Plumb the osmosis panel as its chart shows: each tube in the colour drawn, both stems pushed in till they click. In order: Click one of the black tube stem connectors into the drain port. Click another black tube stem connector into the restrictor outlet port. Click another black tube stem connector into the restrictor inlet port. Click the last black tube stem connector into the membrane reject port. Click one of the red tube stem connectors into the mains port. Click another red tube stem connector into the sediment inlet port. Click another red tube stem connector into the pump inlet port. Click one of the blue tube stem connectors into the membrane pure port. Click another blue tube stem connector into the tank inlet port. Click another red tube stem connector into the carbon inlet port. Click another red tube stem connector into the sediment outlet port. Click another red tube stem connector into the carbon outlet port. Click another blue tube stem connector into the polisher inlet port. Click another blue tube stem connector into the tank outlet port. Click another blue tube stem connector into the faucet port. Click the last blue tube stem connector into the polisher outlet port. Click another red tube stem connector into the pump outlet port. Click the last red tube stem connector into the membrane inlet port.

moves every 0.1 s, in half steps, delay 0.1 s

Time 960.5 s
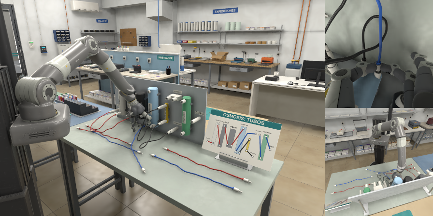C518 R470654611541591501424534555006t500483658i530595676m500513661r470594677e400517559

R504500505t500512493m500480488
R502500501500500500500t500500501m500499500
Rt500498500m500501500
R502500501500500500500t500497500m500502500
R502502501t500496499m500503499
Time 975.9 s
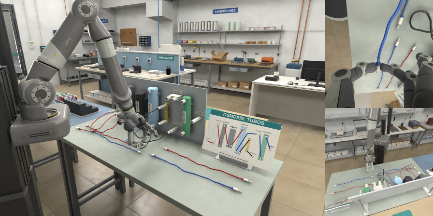C518 R474637514532595502547483586006t500483658i530604672m500512661r470594677e417480512

R508468521510476499500r500501500
R507474520510478499500
R508476521509478501500i500496501
R509478520509480501500
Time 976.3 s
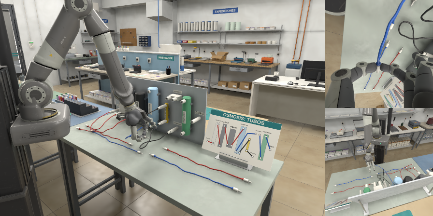C518 R475630519531594514530476592006t500483658i530597675m500512661r470595676e418474496

R509478520509480501500
R507478523509478501500
R509480524511478502500
R509482524511480502500
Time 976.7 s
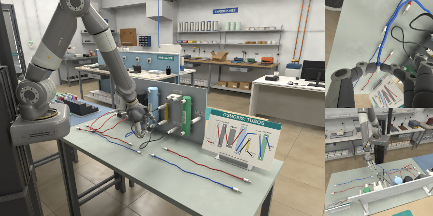C518 R477625524528593524515471595006t500483658i530594676m500512661r470595676e420473482

R509480524509480501500
R509478528512476500500t500521485m500466473r500499500e521518429
R513474538513470501500i500500501m500467474e528528417
R517472542515464502500t500522484m500465472e532538414
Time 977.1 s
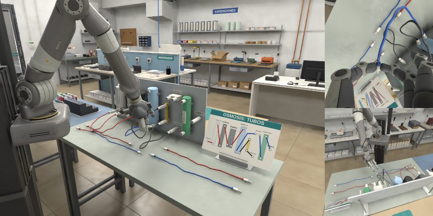C518 R479620530522591535498464593006t500483658i530594676m500512661r470594677e423475467

R522468553518460501500
R525460568522454502500r500501500
R528456577524450503500
R534454583524448503500
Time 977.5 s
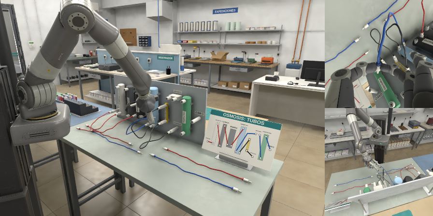C518 R483611543508585552469453582006t500483658i530594677m500512661r470594676e432486449

R539456591525450505500
R541460599523454509500
R542466597516462507500
R545474589510472506500
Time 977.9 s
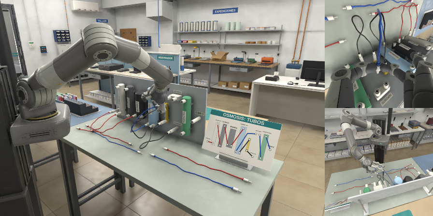C518 R491602561485576563447440560006t500483658i530594677m500512661r470595677e449509444

R539482572507484504500
R530492548t500521485m500467474r500499500
R518498525t500519487i500499500m500470477
R507498509m500469477
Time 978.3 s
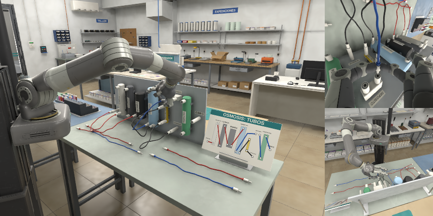C518 R499598577474572564441435549006t500483658i530594677m500512661r470594677e459520457

Rt500521485m500467474
Rt500522484i500501499m500465472
Rr500501500
R503498502
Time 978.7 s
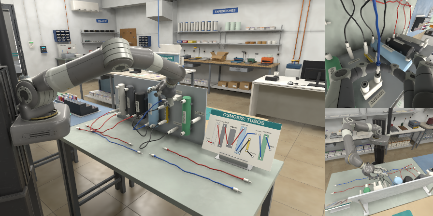C518 R500598578474572564442436549006t500483658i530593677m500512661r470594677e460520459

R508498507497496501500
R508500510
R508500510499498502500
R508500507t500521485m500467474r500499500
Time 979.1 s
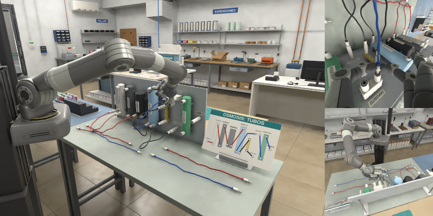C518 R501598580473573563441436549006t500483658i530594676m500512661r470595677e460521461

R506500506t500518488i500496502m500471479r500496501
R505500508t500515491i500493503m500475484r500494502
R505498508t500511493m500480488r500494502
R506498506i500499501m500482489r500499501
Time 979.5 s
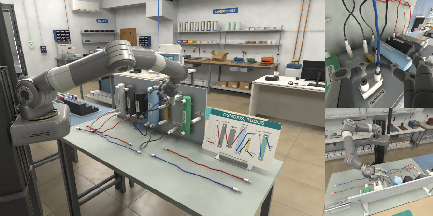C518 R502598581472573563441436549006t500483658i530590678m500512661r470590678e461522463

R508500507t500513492i500503499m500478486r500503499
R510500511t500515490i500505498m500475483r500504498
R510498511t500517489m500472480r500504498
R508498507t500519487i500503499m500469477
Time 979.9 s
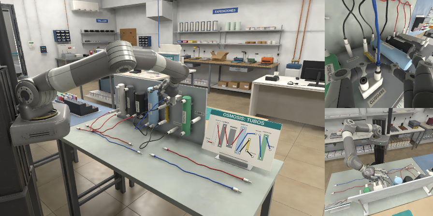C518 R503598582472573563441435549006t500483658i530592677m500512661r470592677e462523465

Rt500521486i500502499m500467474
Rt500522484m500465472
hold
hold
R508498510
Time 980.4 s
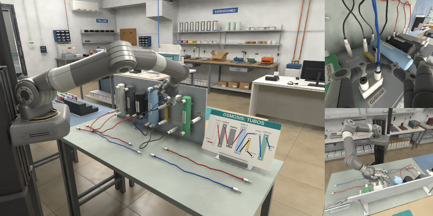C518 R503598582472573563441435549006t500483658i530594676m500512661r470594676e462523466

R512498514
R515498518
R517498519
R514498515
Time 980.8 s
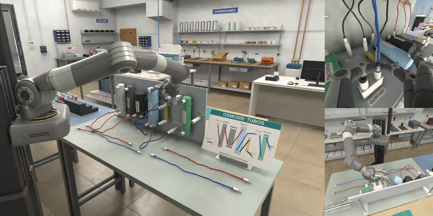C518 R504598584472573562441435549006t500483658i530594676m500512661r470594676e462524467

R515498518
hold
hold
R512498512
R509498508
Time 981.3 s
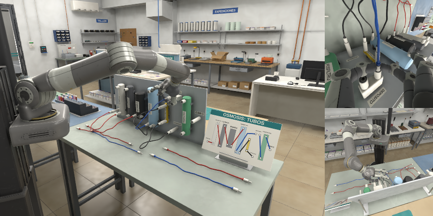C518 R504598584472573562442435549006t500483658i530594676m500512661r470594676e462524468

R505498503
R502498501
R499498497
R498498496
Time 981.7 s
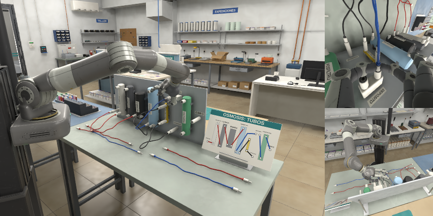C518 R504598583472573563441436549006t500483658i530594676m500512661r470594676e462523467

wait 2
R499500497t500512493m500480488
R501500498t500500499m500499500
Rt500498500m500501500
R499500497t500497500m500503500
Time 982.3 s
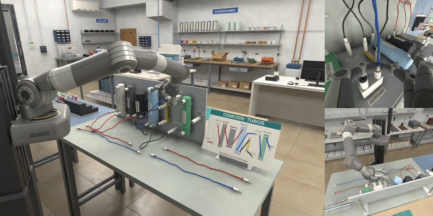C518 R504598583472573563441436549006t500483658i530594676m500512661r470594676e462523466

R493496477t500496500m500503500
R482492452499498497500t500492500i500509496m500508499r500509496
R477496421494494490500t500495500i500517491m500508499r500517491
R472506402489490479500t500498500i500517491m500505499r500517491
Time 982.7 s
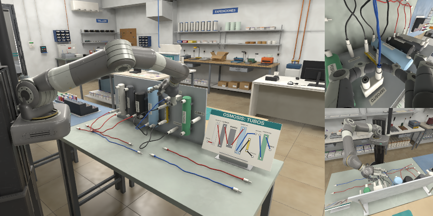C518 R503597578473573562440436549016t500478658i530596676m500517661r470596676e460521461

R472516395485488470500i500516489r500516490
R472524398481488461500i500514489r500514490
R477528402481490454500i500511491r500511491
R477530410483490450500r500508494
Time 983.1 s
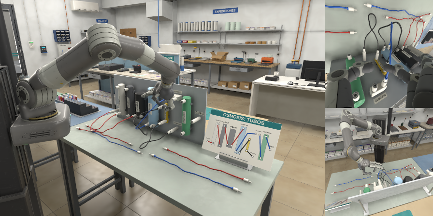C518 R497601555486584553424457549023t500476658i530617663m500522660r470617664e449506447

R478532415484490449500i500504497
R483534420486490450500
R484530432489488456500r500501499
R487526443491488464500
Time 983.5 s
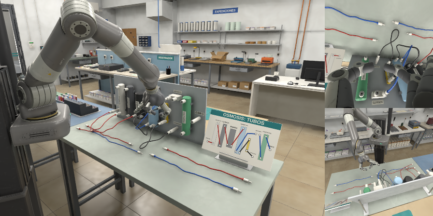C518 R493608536517589543411495546023t500476658i530625657m500522660r470624658e432489444

R488526449492490467500
R490522454495490474500
R491518464496490479500e476466572
R493518465496492484500e484474579
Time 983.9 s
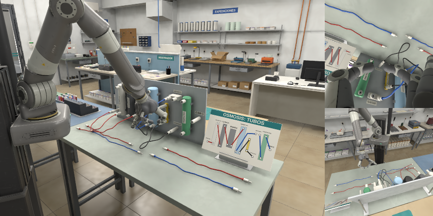C518 R491614524535584540409520537023t500476658i530625657m500522660r470624657e423477455

R494514466498492485500e488482567
R494514466499492483500e497494545
R492522451496486479500e512506519
R490538422495478474500e534522483
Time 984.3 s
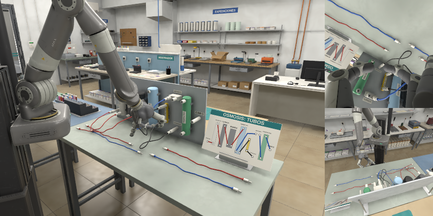C518 R489617517543580542410532531023t500476658i530625657m500522660r470624657e420474468

R488550402496470475500e549540445
R487556397499466483500e550550423
R496554432498464496500
R515546506495464509500
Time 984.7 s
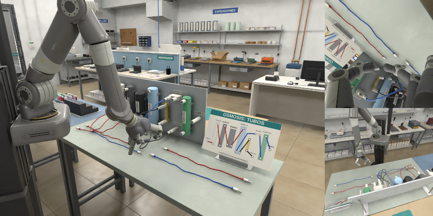C518 R487627498546573550413548510023t500476658i530625657m500522660r470624657e429481458

R528536563491466515500
R532524579489470519500
R529512576486474520500
R527510572485474521500
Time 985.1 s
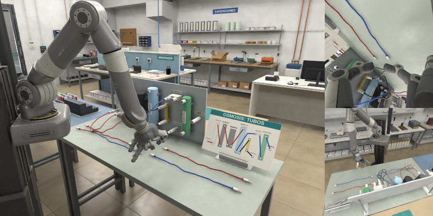C518 R491636506525579555409539485023t500476658i530625657m500522660r470624657e439489461

R525512575483474520500
R526516578481474521500
R527518579478472522500
R527522584476472521500
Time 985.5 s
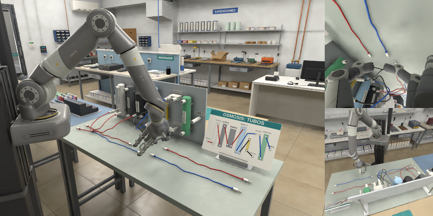C518 R496639522501588548410522462023t500476658i530625657m500522660r470624657e445493482

R529530589475472518500
R530542595477470515500
R530552595480472509500
R525564580488478505500
